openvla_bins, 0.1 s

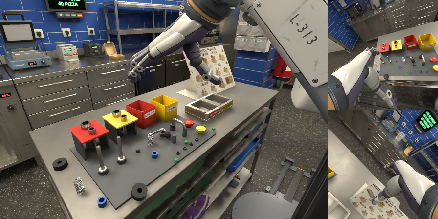R 136 -466 870, 0 89 45, -86 -23 46, 96, tips 15 -12 123, 21 106 124, 4 106 125, -13 107 122, -28 104 102. L 25 -56 369, 12 78 62, 93 14 -35, 96, tips 15 36 106, 21 -130 107, 4 -131 108, -13 -131 105, -30 -123 85. Base. Camera 421, 0 -89 -45

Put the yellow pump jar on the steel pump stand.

128 128 128 128 128 128 255 128 128 128 128 128 128 128 128 128 128 128 128 128 128 128 124 133 137 133 129 126 255 128 128 128 128 128 128 128 128 128 128 128 128 128 128 128 128 128 128
